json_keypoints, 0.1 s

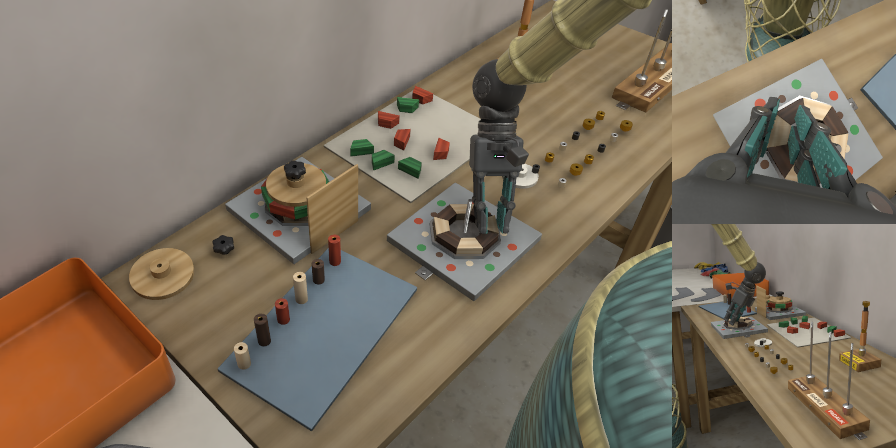R 602 -44 62, -49 9 -87, 20 98 -1, 24. Camera -131 351 865, 69 -11 -71, -18 -98 -2
{"arm": {"points": [660.2, -55.3, 166.3, 597.5, -65.6, 62.1, 606.3, -22.4, 61.9]}}

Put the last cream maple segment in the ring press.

{"arm": {"points": [660.3, -55.5, 162.7, 598.2, -62.8, 58.5, 605.8, -25.4, 58.3]}}
